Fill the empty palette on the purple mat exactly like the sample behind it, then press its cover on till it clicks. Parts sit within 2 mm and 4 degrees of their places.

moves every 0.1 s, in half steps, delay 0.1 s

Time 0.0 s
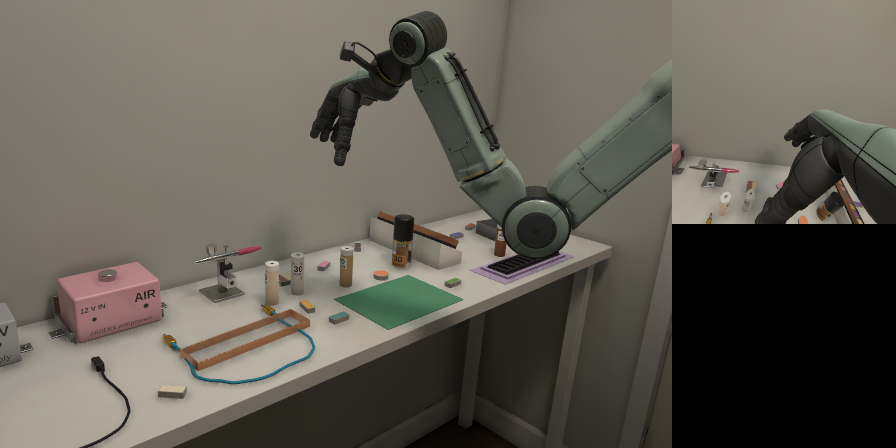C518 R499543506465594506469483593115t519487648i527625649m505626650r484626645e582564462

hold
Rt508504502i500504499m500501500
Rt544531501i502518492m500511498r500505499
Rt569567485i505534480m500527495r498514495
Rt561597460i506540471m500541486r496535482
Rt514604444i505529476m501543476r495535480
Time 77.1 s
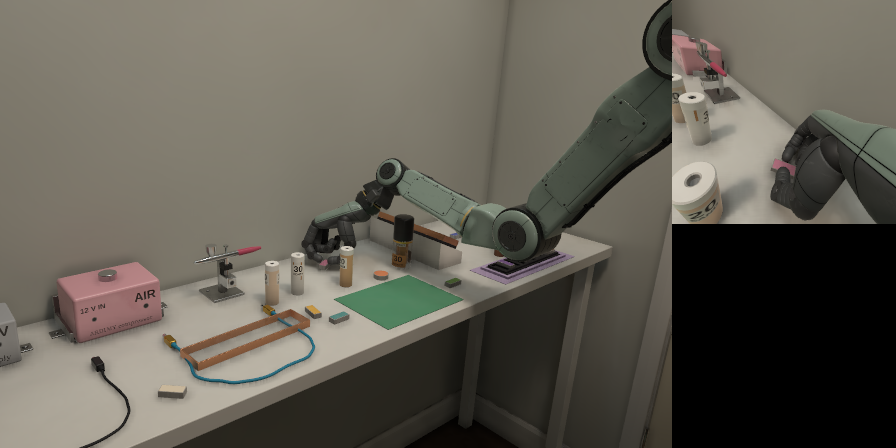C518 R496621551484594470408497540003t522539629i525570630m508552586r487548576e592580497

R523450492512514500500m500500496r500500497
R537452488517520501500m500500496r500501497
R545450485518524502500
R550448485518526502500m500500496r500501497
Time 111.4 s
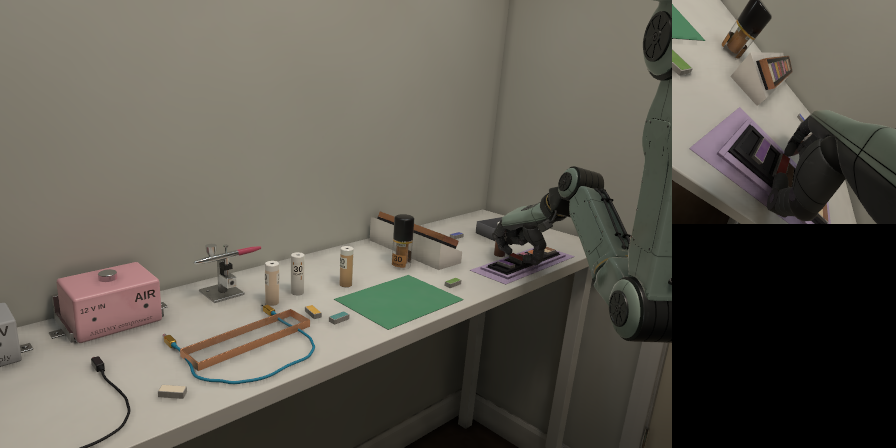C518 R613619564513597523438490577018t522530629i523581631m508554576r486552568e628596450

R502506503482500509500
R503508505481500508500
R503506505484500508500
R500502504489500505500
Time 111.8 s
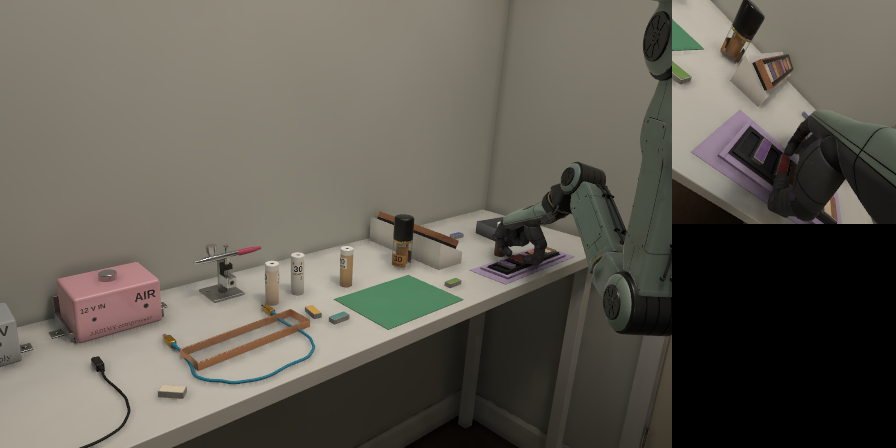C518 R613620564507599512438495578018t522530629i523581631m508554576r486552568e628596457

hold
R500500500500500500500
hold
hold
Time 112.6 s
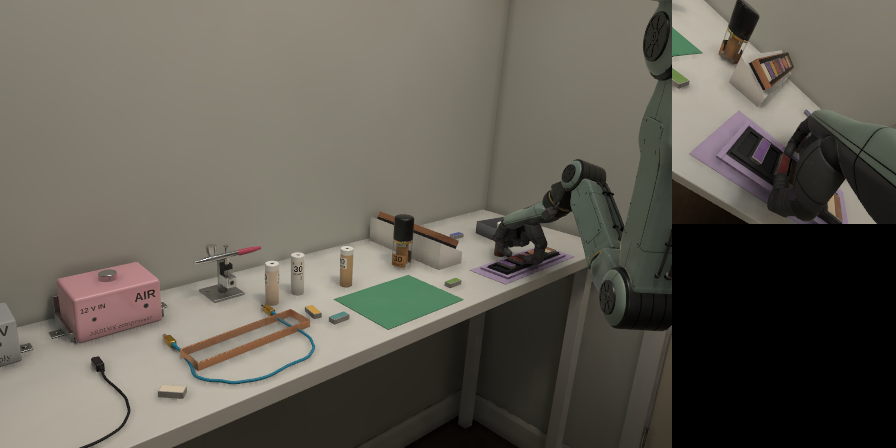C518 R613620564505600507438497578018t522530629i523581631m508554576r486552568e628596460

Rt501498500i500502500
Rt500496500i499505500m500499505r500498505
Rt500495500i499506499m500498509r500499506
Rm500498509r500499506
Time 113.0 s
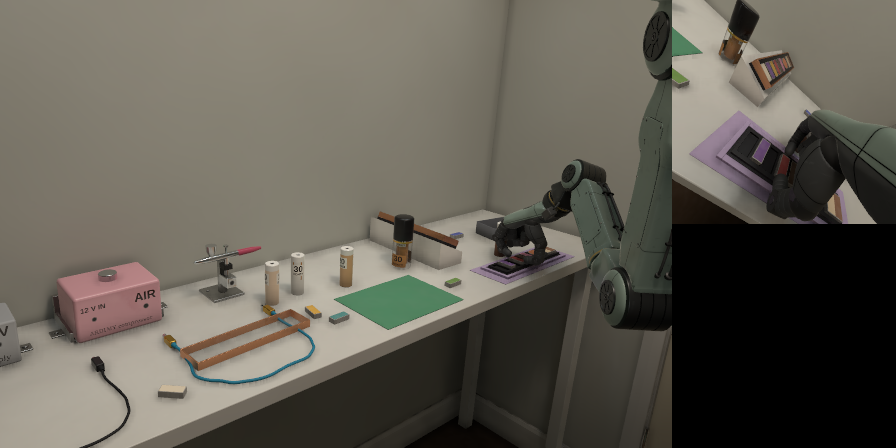C518 R613620564505600507438497578022t522528629i523584631m508554577r486551568e628596460

Rm500500507r501499506
Rm500501505r501499505
Rr500498505
Rm500500502r500499503
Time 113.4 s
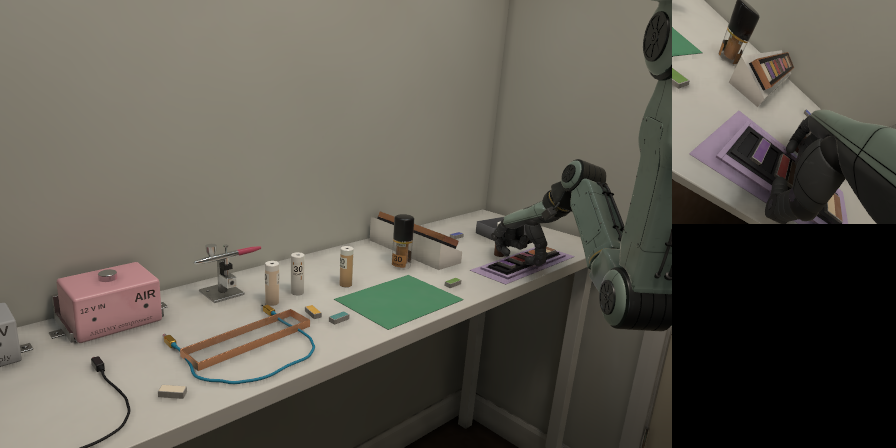C518 R613620564505600507438497578027t522524629i522588630m508552587r487549577e628596460

hold
hold
R500486500
R496472498501500502500
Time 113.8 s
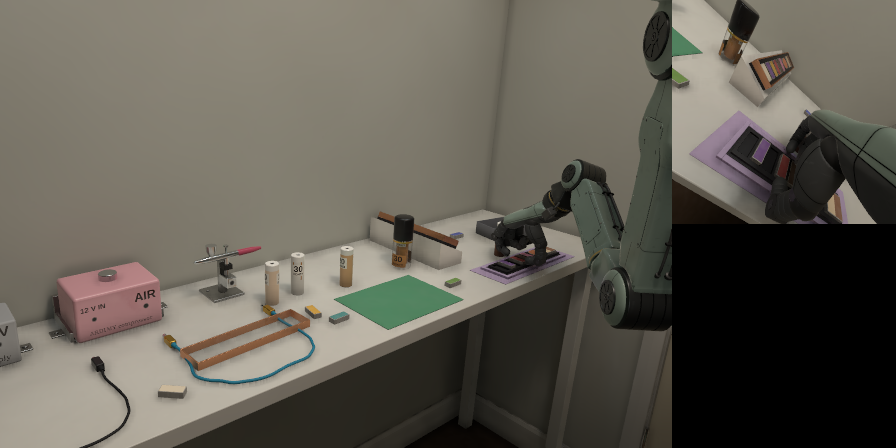C518 R613619564505600507438497578027t522524629i522588630m508552589r487548580e628596460

R483462485505500504500
R463454469509500506500
R434448457512500511500
R411446451514502517500
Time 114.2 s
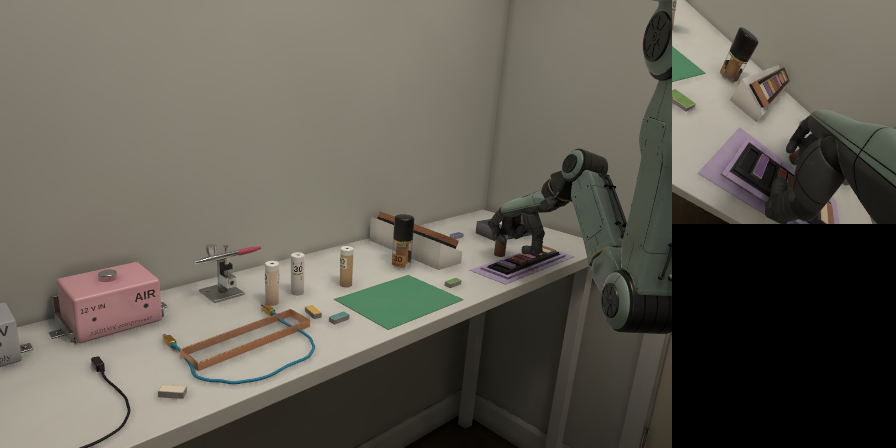C518 R607611560501599512438491578027t522524629i522588630m508552589r487548580e628596457

R402452452514502517500
R400460455511500517500
R403468461507500515500
R407474463504502514500
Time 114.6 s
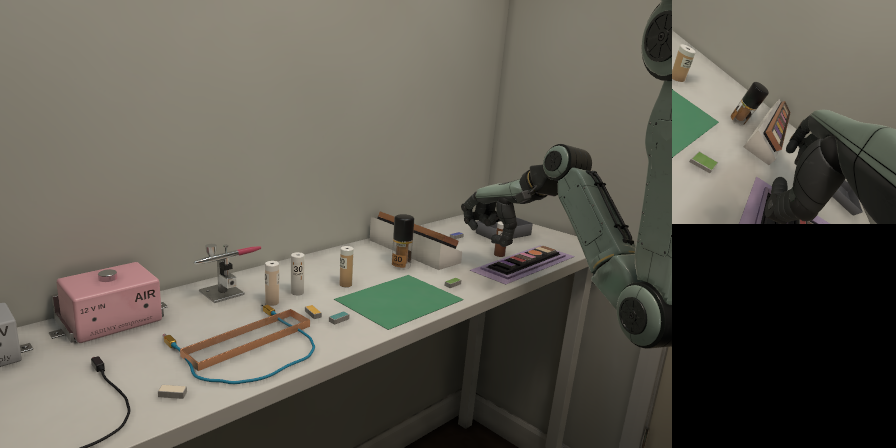C518 R582599549489597522442476577027t522524629i522588630m508552589r487548580e631595445

R408478464503502512500
R410484461500500512500
R412488457500500512500
R416494452498500511500
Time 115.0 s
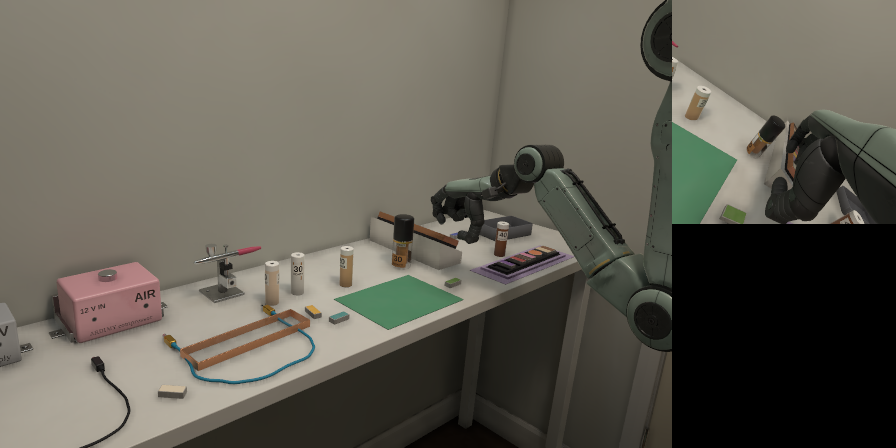C518 R564596541482596523445471578027t522524629i522588630m508552589r487548580e634595446

R419502448498500511500
R422506446497502509500
R421512441494502509500
R420516440493500507500
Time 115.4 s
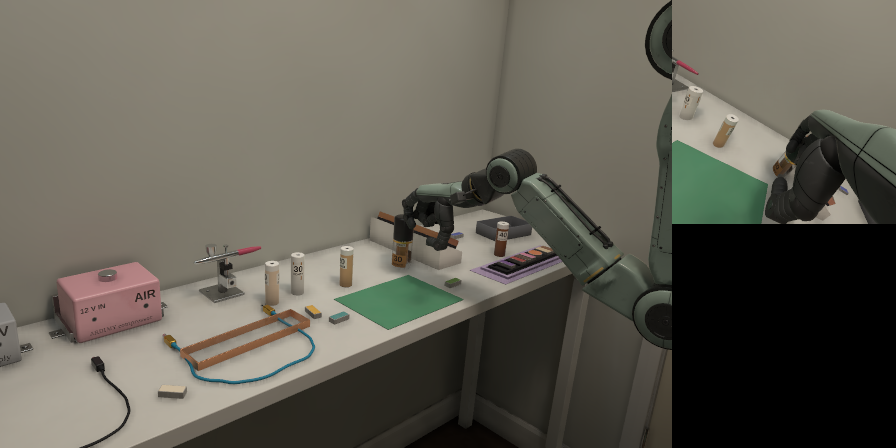C518 R543597528475595521448469580027t522524629i522588630m508552589r487548580e636595449

R418522436492500505500
R412526433488502503500
R406530432484502501500
R403534432482500498500
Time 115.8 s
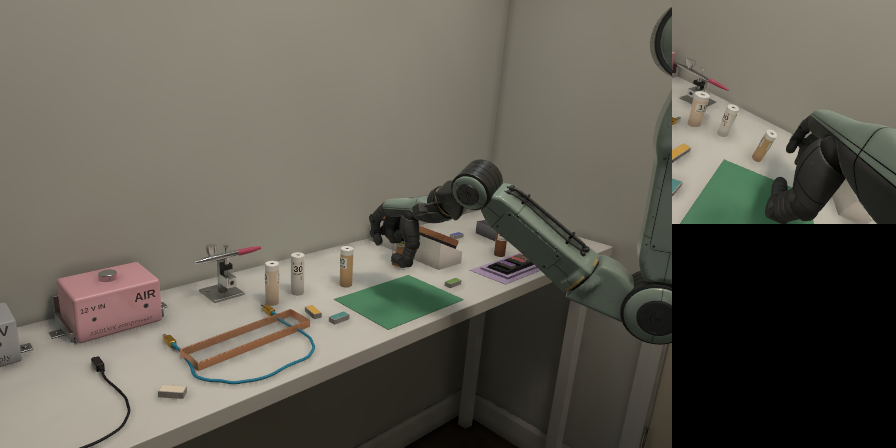C518 R526601514474595515450473583027t522524629i522588630m508552589r487548580e632596454

R403536434481500493500
R404536441479500490500
R414534448480500491500
R431528459483500492500
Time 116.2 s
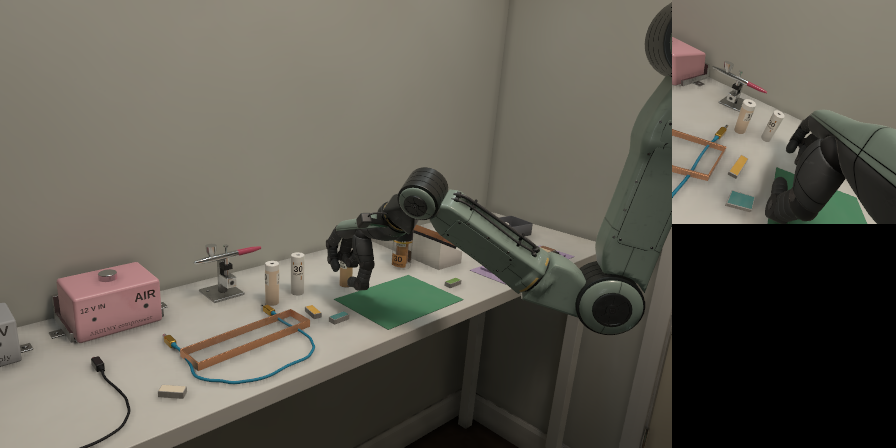C518 R505610500480598501450488586027t522524629i522588630m508552589r487548580e614595459

R450520471487500494500
R467512483492500495500
R483506492496500498500
R493502497
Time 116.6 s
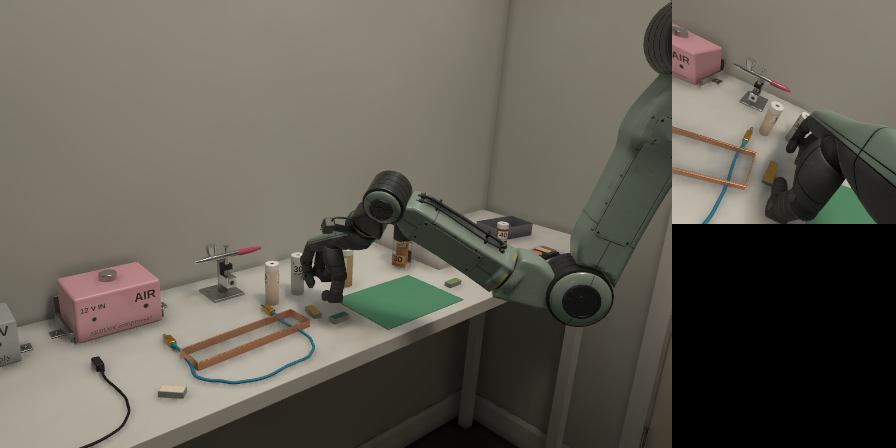C518 R495614494484599494450498587027t522524629i522588630m508552589r487548580e602592460

hold
hold
hold
hold
R497516499500498500500
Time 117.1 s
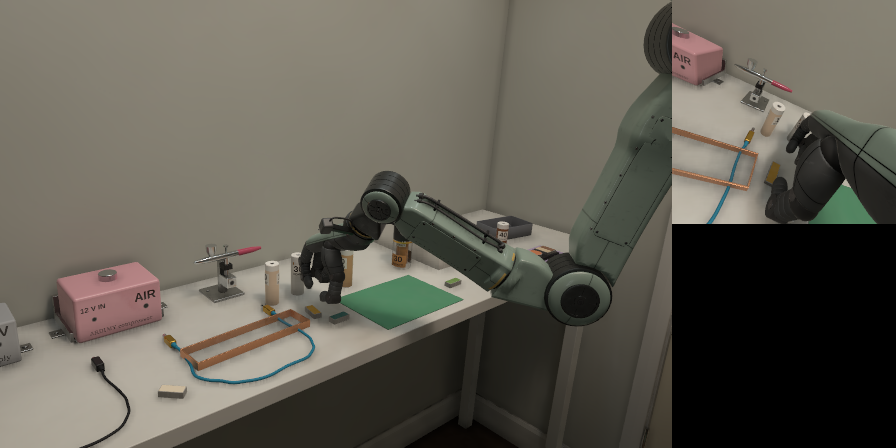C518 R495614493484598493450498587027t522524629i522588630m508552589r487548580e601592460

R496532498
R496534498500498500500
R496528498
R497520499
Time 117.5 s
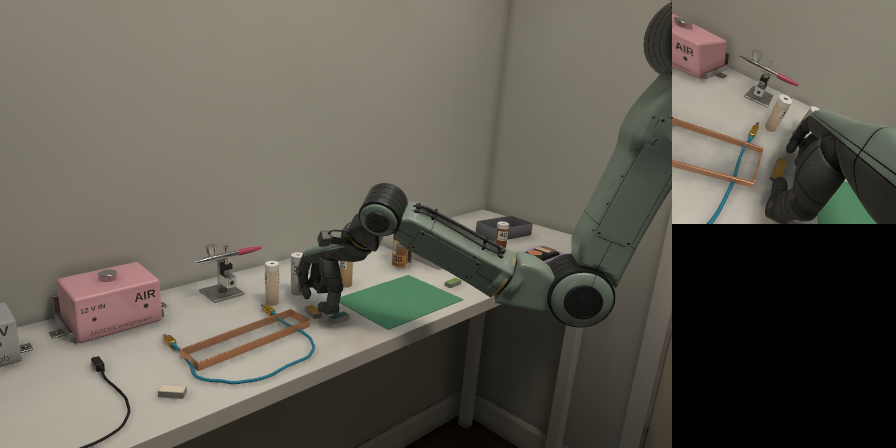C518 R494620493484599493449498586027t522524629i522588630m508552589r487548580e602592460

R499514498
hold
R500502500
hold
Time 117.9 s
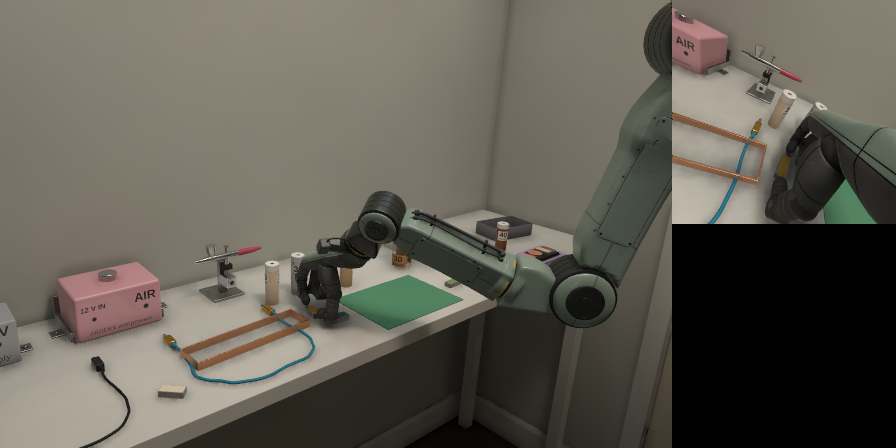C518 R493623493484599493449498586027t522524629i522588630m508552589r487548580e603593460

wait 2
Rt500504500i500497500
Rt501506500i501495500
hold
Ri500495500
Ri500495500
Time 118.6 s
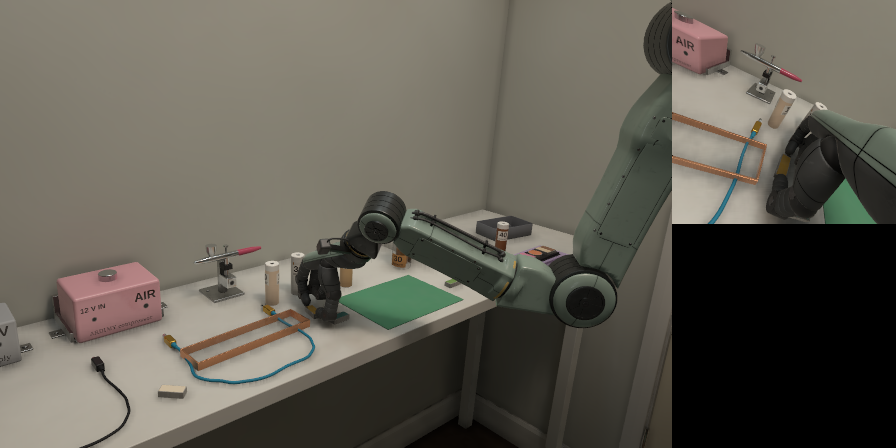C518 R493623493484598493449498586020t522529629i523584630m508552589r487548580e603593460

Rt500501499i501495500
Rt500498499i500499499
Rt500501499i500498499m500500499r500500499
Rt500504498i500497498m500500496r500500496
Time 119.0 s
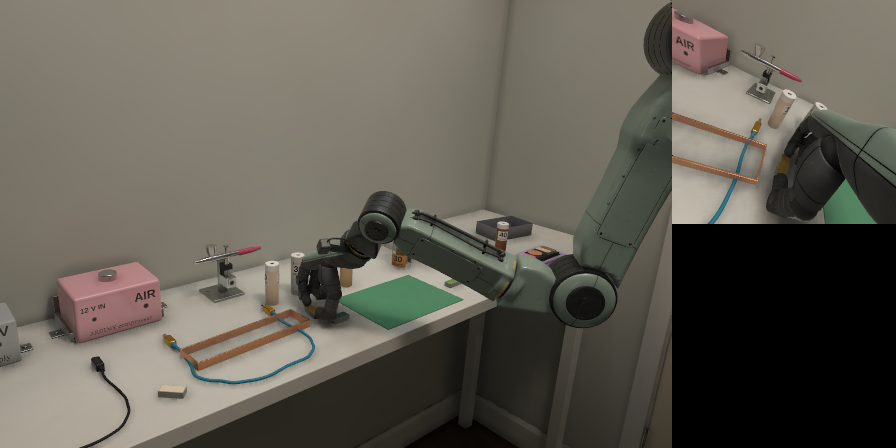C518 R493623493484598493449498586019t522529629i523580631m508552589r487548580e603593460

Rt500505499i501496499
R500490500t500506498i501494498m500500496r500500496
R500474500i501493498m500500496r500500497
R516460502502500503500m500500496r500500497
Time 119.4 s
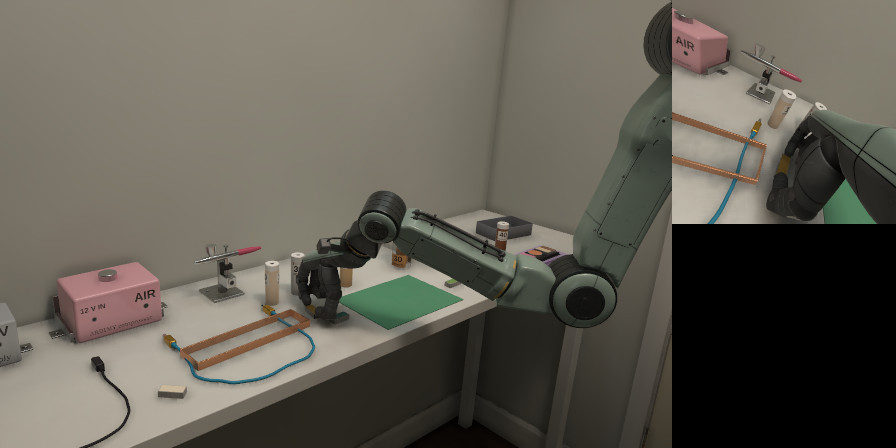C518 R493622493484599493449498586018t523530629i523581630m508552585r487549576e603593460

R543452508509498506500m500500496r500500497
R570448524517498511500m500500496r500501497
R592450546520498513500
R601458563521498510500m500500497r500501497
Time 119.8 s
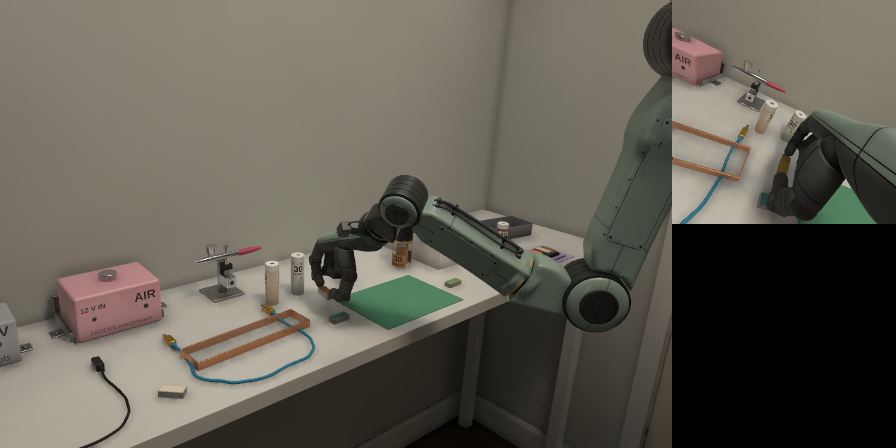C518 R502612495479598500448489585018t523530629i523581631m508553580r487549572e611594459

R600464573520498509500
R595468577518498505500m500501498r500501497
R593472578517498501500
R591478577513498499500
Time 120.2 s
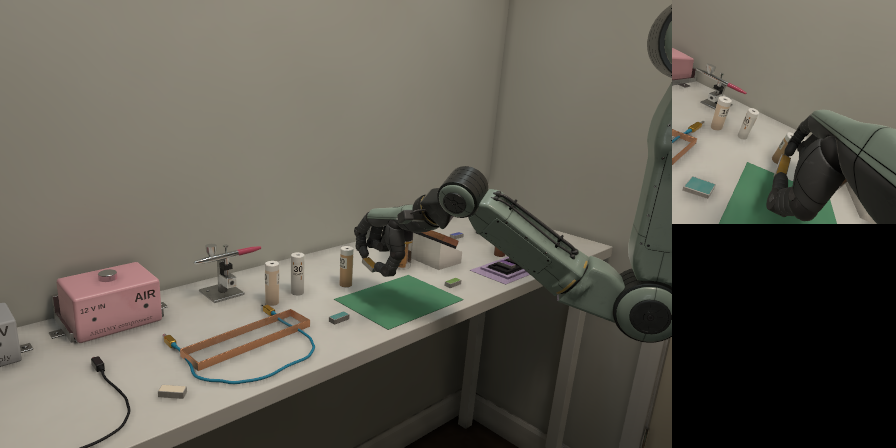C518 R523603511472595513448474581018t523530629i523581631m508553577r487550569e631596455

R583482573509498496500
R577484567508498495500
R578488561507498493500
R579492559506500491500
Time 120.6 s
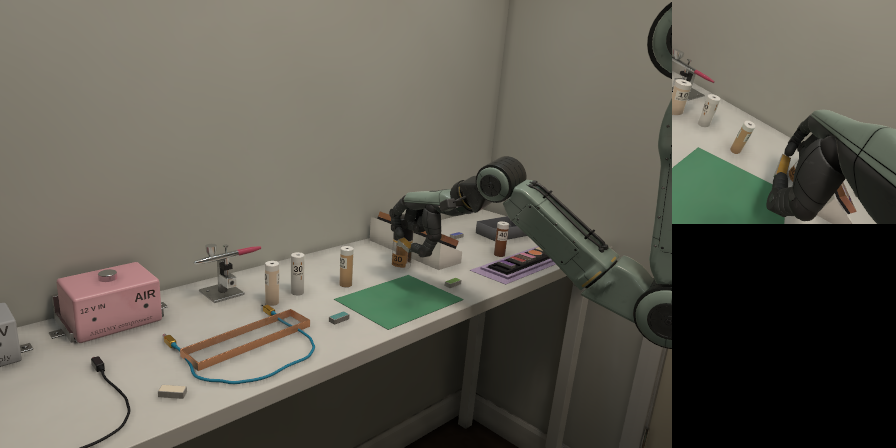C518 R542599528474594520445469578018t523530629i523581631m508554576r487551568e637595449

R579494556503500491500
R583500551501498490500
R584506545501498490500
R585510540499500491500
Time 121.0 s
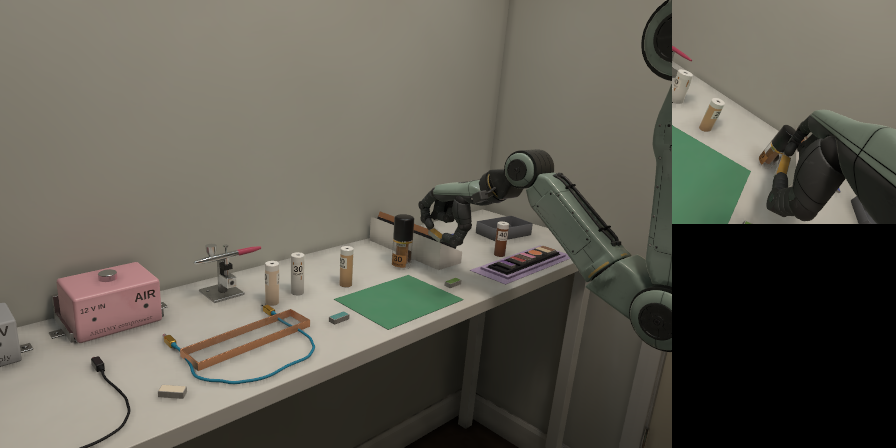C518 R561597540479595521442470576018t523530629i523581631m508554576r487551568e635595446

R587514534497500492500
R587518534497500492500
R588524536495500492500
R589528535492498491500
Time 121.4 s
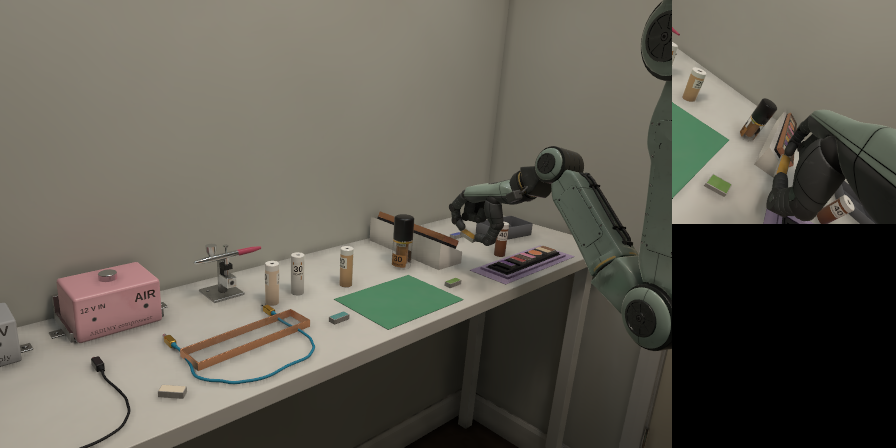C518 R580600548484597520440474576018t523530629i523581631m508554576r487551567e631595445

R591532537491498489500
R588540540488500489500
R574544538487500492500
R553544530490500492500
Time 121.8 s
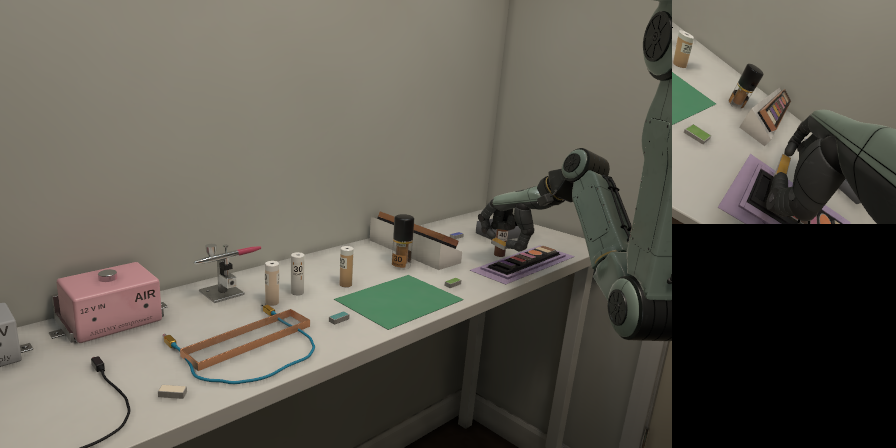C518 R601608556490599513437484576018t523530629i523581631m508554576r487551567e628596453

R529538519494500494500
R512528507
R503518501
hold
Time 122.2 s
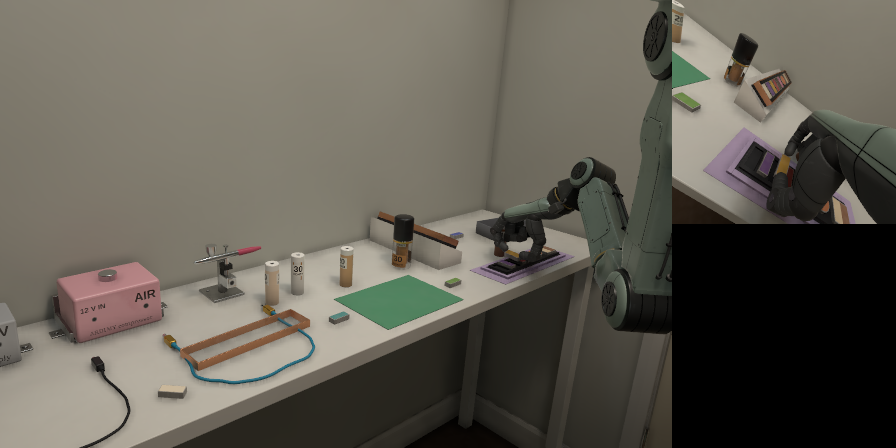C518 R609616561493599507436490577018t523530629i523581631m508554576r487551567e628596458

R498502501
hold
hold
hold
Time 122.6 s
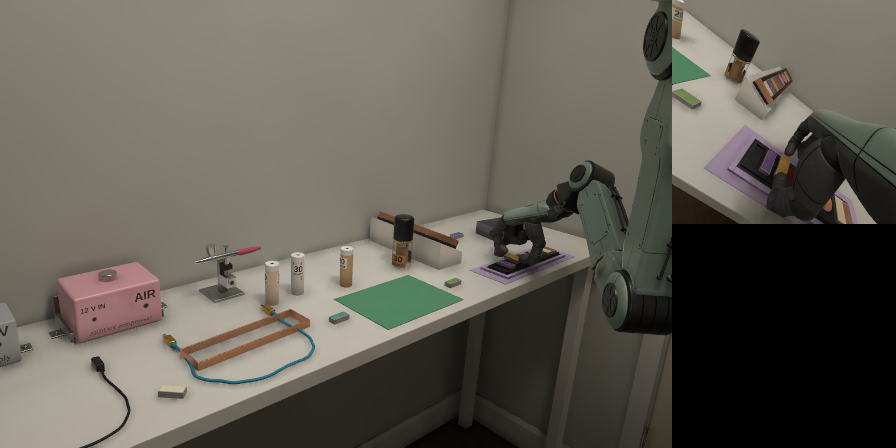C518 R609618561493599508437490577018t523530629i523581631m508554576r487551567e628596457

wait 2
R502502499497500502500
R502506499
R500506500498500501500
R499504498
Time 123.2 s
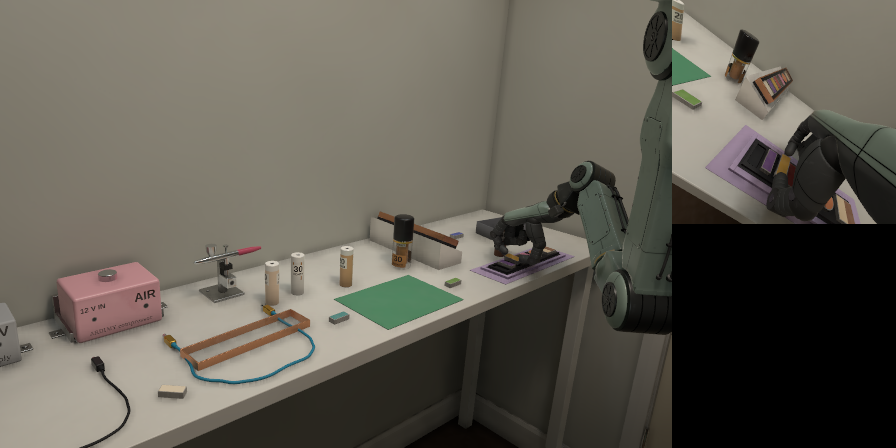C518 R609618561492600506437490577018t523530629i523581631m508554576r487551567e628596457

R500502496498500501500
R498502494495500503500
R501502497487498506500
R502504503482498509500
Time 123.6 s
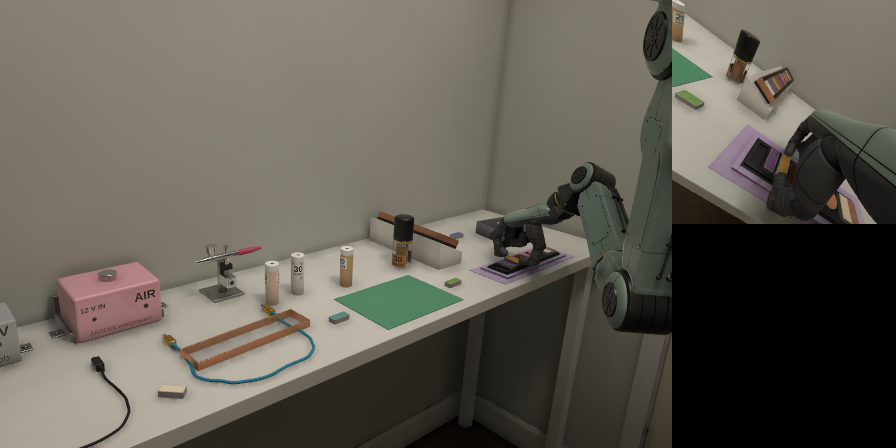C518 R609619560491599504437491577018t523530629i523581631m508554576r487551567e628596458

R503506508482500509500
R503506508484500508500
R502506503489500505500
Rt500505499i502492497m500501499r500501500
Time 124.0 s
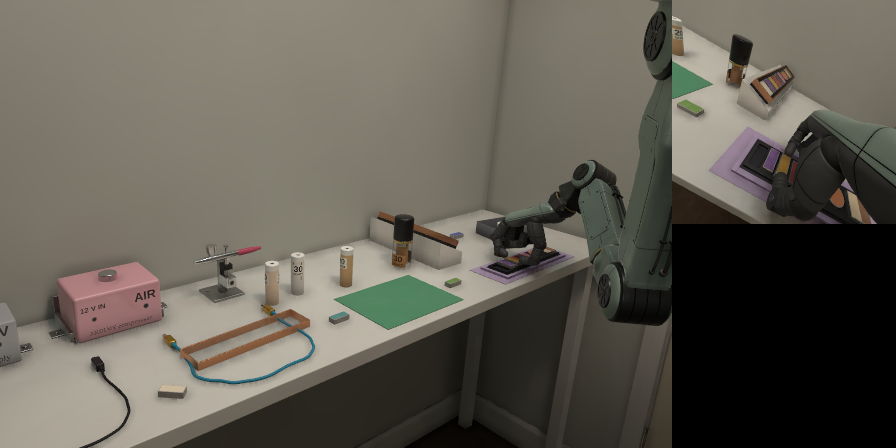C518 R609620560484598491437497577018t523530629i523582631m508554576r487551567e630595465

hold
hold
hold
Rt500502499i500496498
Rt500500499i499500500
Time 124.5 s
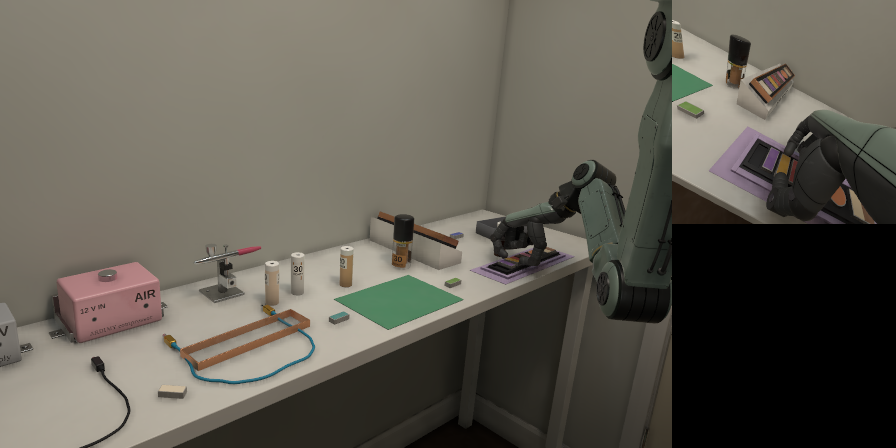C518 R609620560484598489437498577019t523530629i524581631m508555575r487551567e630595467

Rt500499500i500501500
Ri500501500
Rt500498501i500502500
Rt500497500i500503500m500499503r500499502
